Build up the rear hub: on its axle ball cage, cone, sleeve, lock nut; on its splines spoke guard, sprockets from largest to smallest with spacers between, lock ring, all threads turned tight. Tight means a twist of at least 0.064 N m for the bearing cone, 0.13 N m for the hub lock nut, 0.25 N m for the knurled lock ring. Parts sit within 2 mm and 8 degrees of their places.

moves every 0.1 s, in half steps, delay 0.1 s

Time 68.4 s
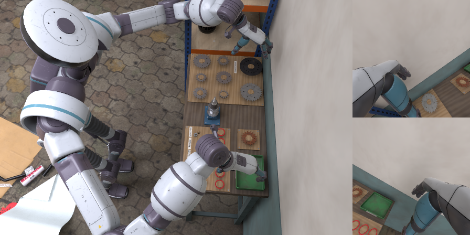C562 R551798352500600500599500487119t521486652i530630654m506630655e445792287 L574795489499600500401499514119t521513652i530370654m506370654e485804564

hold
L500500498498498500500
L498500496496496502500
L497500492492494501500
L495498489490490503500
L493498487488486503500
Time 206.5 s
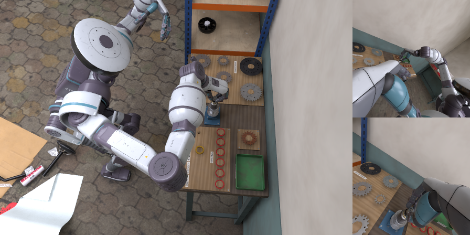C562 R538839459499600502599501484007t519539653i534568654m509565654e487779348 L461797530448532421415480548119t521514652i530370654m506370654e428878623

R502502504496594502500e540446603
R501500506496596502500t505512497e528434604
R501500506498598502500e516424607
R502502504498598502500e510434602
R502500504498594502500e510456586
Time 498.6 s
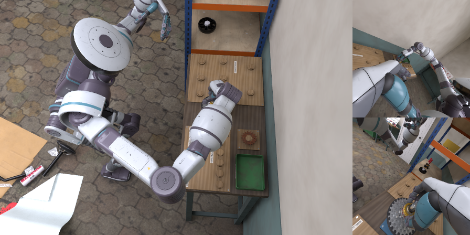C562 R537847459499600499496501600035t521528653i534585654m509584654e484797338 L461797530448531421415480548119t521514652i530370654m506370654e428878622

R502500502502576498500e460438477
R500500502502572498500
R500500502502568498500
R500500502500568498500e495472505
R500500502500568498500e513514508
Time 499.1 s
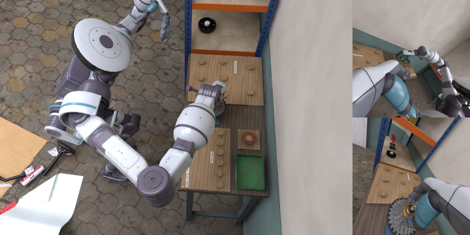C562 R537847459499600500561501579035t520528653i534583654m509583654e475782334 L461797530448531421415480548119t521514652i530370654m506370654e428878623

R502500502500572498500t504514497e532548516
R502500502500582500500e546544534
R502500502498590500500
R502500504498598500500
R502500504496604500500e563460598
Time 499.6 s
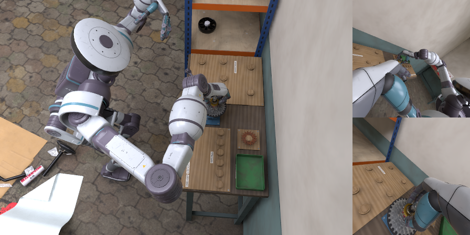C562 R537847459499600501598501520035t520528653i534584654m509583654e483788340 L461797529448532421415480548119t521514652i530370654m506370654e428878623

R502502502496606500500e562456608
R502502502496606500500e555450615
R502502504496608502500t506514498i498494499e540424621
R502502504496608504500e523402628
R502500502496608504500e513412616
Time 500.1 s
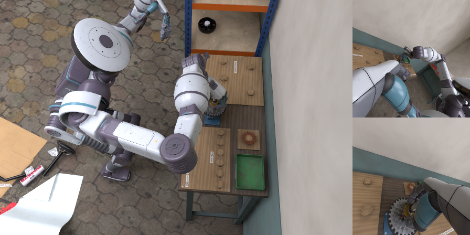C562 R537847459500600502573502431035t519529653i534584654m509584654e496775365 L461797530448532421415480548119t521514652i530370654m506370654e428878623

R502502502496602502500e508434602
R504502500496568502500e502458565
R504500500498528502500
hold
hold
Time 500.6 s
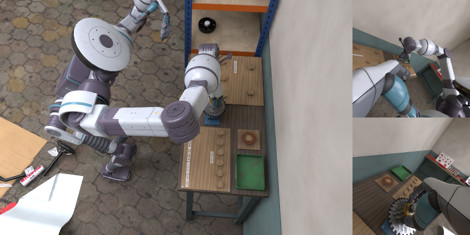C562 R537847459501600500511500401035t520529653i533585655m508585654e497760385 L461797530448531421415480548119t521514652i530370654m506370654e428878623

Rt504510498i499494498m500496499
R502502500500498502500t501504500i500498500m500499500
Rt500499500i500501500m500501500
R502502500500496500500
R502502502500488500500i500501500m500501500
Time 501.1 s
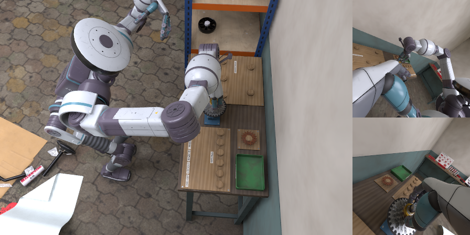C562 R537847459500600500512500401037t520527654i533585655m508585654e497760385 L461797530448531421415480548119t521514652i530370654m506370654e428878623

R502502502500474502500t501500500i500501500m500502500
R502502500500444500500t500498500i500503500m500503500e486494468
R502502500500414500500t500494500i500508500m501507500
R500500500500400500500t501493500m501509501e467500420
R500500498502396500500t501496500i500504500e468530398
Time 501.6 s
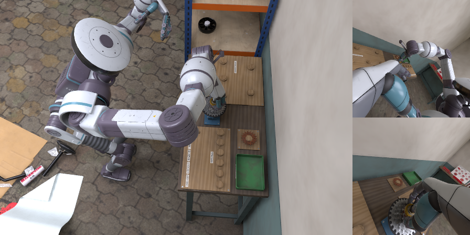C562 R538847459500600500549500413043t520525654i533589655m508588654e495759378 L461797530448531421415480548119t521514652i530370654m506370654e428878623

R500498498502396498500t501500499m500502500e468556381
R500500498502396498500t500502500m500498500
R498500498502396498500e449552385
R498500500504396500500
R498498500504404500500e450552410
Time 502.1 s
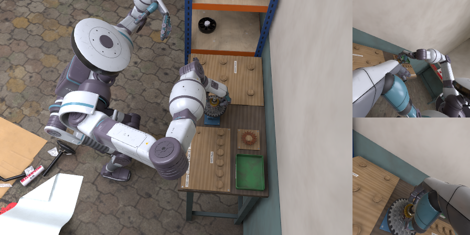C562 R538847459499600498599500489050t521523653i533593655m509593655e485770352 L461797530448531421415480548119t521514652i530370654m506370654e428878623

R500500498504412500500
R502498498504420498500e466540446
R502500498504426500500
R502498500504430500500
R502500500504430500500e500540486
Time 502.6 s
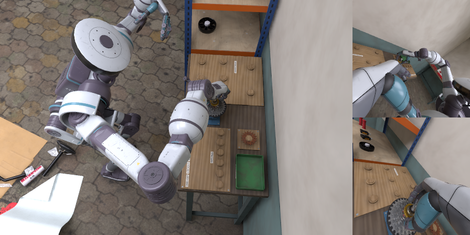C562 R537847459500600498577501564049t521523654i533593655m509593655e476781336 L461797530448531421415480548119t521514652i530370654m506370654e428878623

R502500498502432500500
R500500498502432502500
R500502500500428502500
R502502500500422502500
R500500502500418504500e548552540
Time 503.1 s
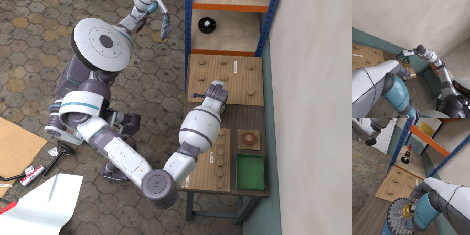C562 R537847459501600499517500599049t521523654i533593655m509593655e481797336 L461797530448532421415480548119t521514652i530370654m506370654e428878623

R500500502500408504500
R500500502500406502500e559536565
R500502502500438502500
hold
R498498500498496502500
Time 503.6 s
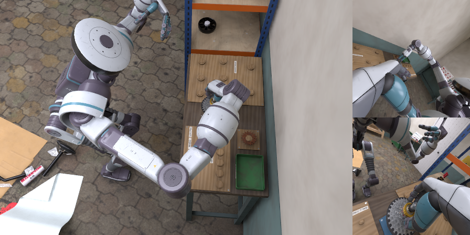C562 R537847460501600501453500588049t521523654i533593655m509593655e491804346 L461797530448531421415480548119t521514652i530370654m506370654e428878623

hold
R500500500t500502500i500497500m500498500
Rt500505500i500494500m500495500
Ri500494500m500495500
Rt500505500i500493500m500495500
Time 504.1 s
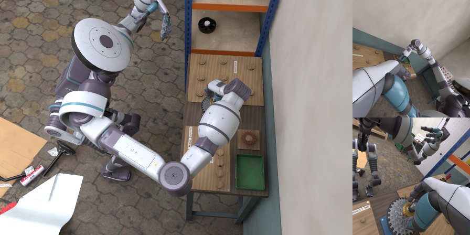C562 R537847460500600500451500587045t521525654i533590655m509591655e492804347 L461797530448531421415480548119t521514652i530370654m506370654e428878623

Rt500500499i500493500m500495500
Ri500498500m500495500
Ri500499499m500495500
Rt500501500i500496499m500499500
Rt501506500i500493499m500498499
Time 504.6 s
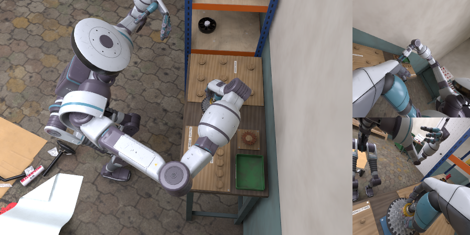C562 R537847460500600500451500587038t521526653i534585655m509584655e492804347 L461797530448531421415480548119t521514652i530370654m506370654e428878623

Rt501510499i499492499m500497498
R500500498500508500500t501510499m500496498
R500500498500544500500t501511498i499492498m500495498e472482466
R500500498500582500500t501512498i499492498m500494498
R500500498500592500500t502512498e443458439
R500500498502588498500
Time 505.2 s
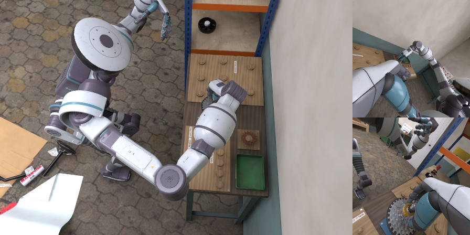C562 R537847460500600499488501599036t519527653i534584655m509585655e484798339 L461797530448531421415480548119t521514652i530370654m506370654e428878623

R500500500502582498500e454440466
R500498500502574498500
R500498500502570498500
R500500500502570498500e480446500
R500500502500570498500e494470503
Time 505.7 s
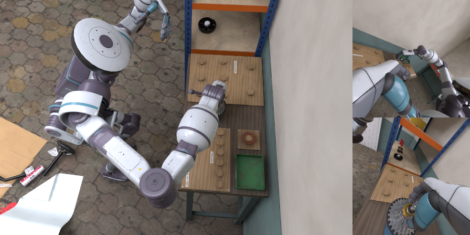C562 R538847459499600500555501583036t519527653i534583655m509584655e476784334 L461797530448531421415480548119t521514652i530370654m506370654e428878623

R498500502500568498500t505512498e511514505
R500500502500572500500e531546514
R500500500498582500500e545544529
R500500502498590500500
R500500504498598500500
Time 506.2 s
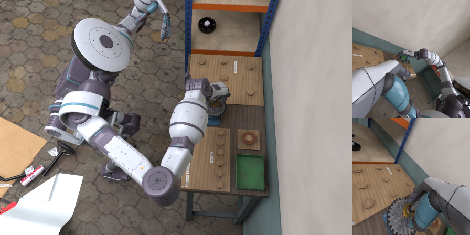C562 R538847459499600501593501537036t520527653i534583655m509584655e481790337 L461797529448532421415480548119t521514652i530370654m506370654e428878623

R500500504498604500500e561460594
R500500504496608500500
R499500506496608500500e554436619
R499502506496608502500e536404623
R500500504496608502500t507513498e519390627
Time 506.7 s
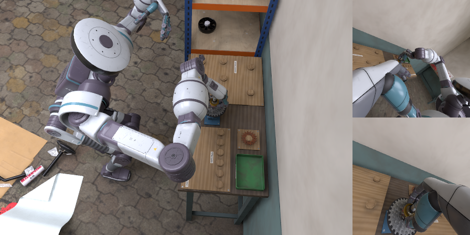C562 R537847459499600502585502447036t519527653i534583655m509585655e495781359 L461797529448532421415480548119t521514652i530370654m506370654e428878623

R502500504496608502500e515414616
R502500504496604502500e506426605
R502500504496568502500e500448572
R502500504498528502500
R502500502t505511498m499491497
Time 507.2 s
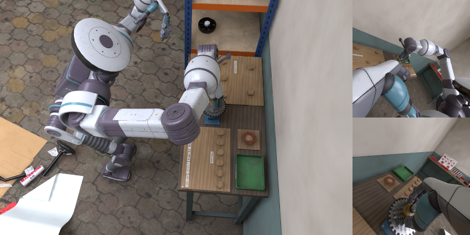C562 R537847459501600500514500401036t521528653i534583655m509586655e497760384 L461797530448532421415480549119t521514652i530370654m506370654e428878623

hold
hold
hold
Rt502509499i499495499m500493498
R502500502500498500500t501503499i500498499m500497499
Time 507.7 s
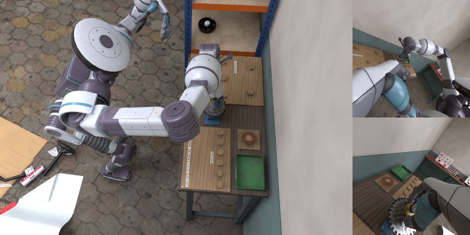C562 R537847459500600500511500401036t523528653i534583655m509586655e497760385 L461797530448531421415480548119t521514652i530370654m506370654e428878623

Rt500499500i500501500m500501500
R502500502500496500500
R500500502500488500500t500499500i500501500m500501500
R500500502500476500500i500501500m500501500
R500500500502446500500t500497500i500503500m500503500e484492466
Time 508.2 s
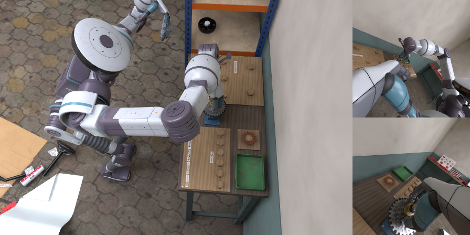C562 R537847459500600500518500402039t522527653i534585655m509587655e497760385 L461797530448531421415480548119t521514652i530370654m506370654e428878623

R502500500502414500500t500494500i500508500m500507500
R500500498500398498500t500496500i499509499m500507499e467500420
R498500498500396498500t499498500i500506499m500504499e472538396
R498498500502396498500i500501500m501500500
R500502498502396500500t499501500m500499500
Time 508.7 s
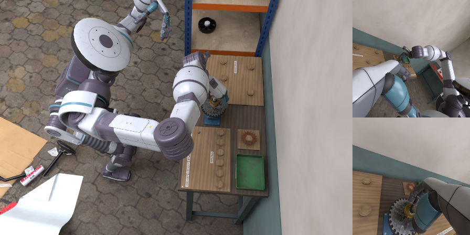C562 R537847460499600499589500454052t522522653i534594654m509594654e490765363 L461797530448531421415480548119t521514652i530370654m506370654e428878623

R502500498502396498500m500499500e449548387
R500500498504398498500
R498498500504404500500e450550410
R500500498504412500500
R502500498504420500500e468542446
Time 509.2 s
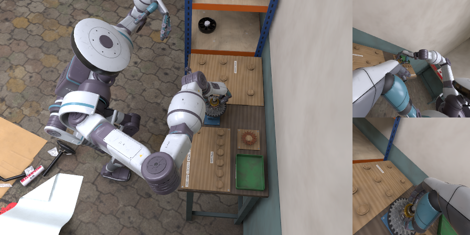C562 R537847460500600498594501533050t521523653i534593655m509593654e480774343 L461797530448531421415480548119t521514652i530370654m506370654e428878623

R502500498504426500500
R502500500504430500500
R500500500504432500500e500540486
R502500498502432502500
R502500498502432502500
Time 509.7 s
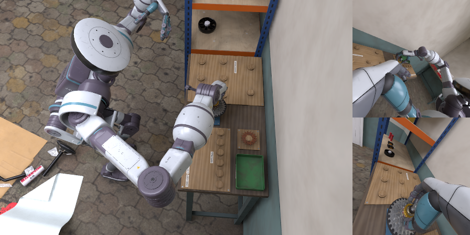C562 R537847460501600499548501588050t521523653i534593655m509593654e476786334 L461797530448532421415480548119t521514652i530370654m506370654e428878623

R500504500502428502500
R500502500500422502500e538560523
R500502500500418502500
R500500502500408502500e556546555
R500500502500408502500
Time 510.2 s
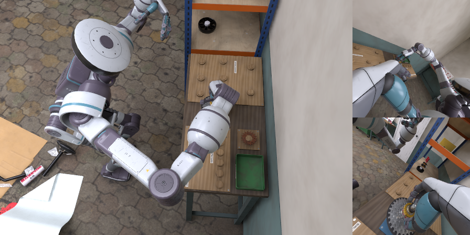C562 R537847459501600500486500599050t521523653i534593655m509593654e484799338 L461797530448532421415480548119t521514652i530370654m506370654e428878623

R500500502500438504500
R500502502498476504500
hold
R498500500
hold
